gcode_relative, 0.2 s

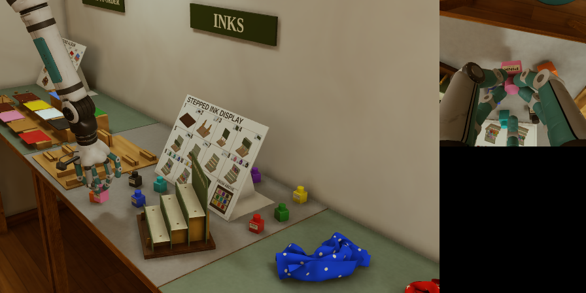R 400 -217 955, 16 4 -99, 64 76 14, 54, tips 0 -25 147, 15 -6 146, 10 12 148, -38 53 146, -16 -5 148. Base. Camera -53 -1477 1617, 53 75 -38, 82 -57 0

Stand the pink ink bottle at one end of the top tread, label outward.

G91 G1 X12.9 Y-16.2 Z16.6 A-0.2 B0.0 C-4.2 S39.1
